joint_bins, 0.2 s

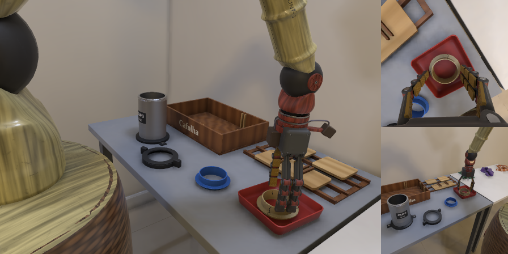R joints 30 21 40 90 0 29 -158, 499 -266 50, 0 0 -100, -79 -61 0, 90. Torso joints 258. Camera -107 -434 448, 75 54 -38, 60 -80 4

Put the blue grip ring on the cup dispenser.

124 115 125 136 128 136 132 197 128
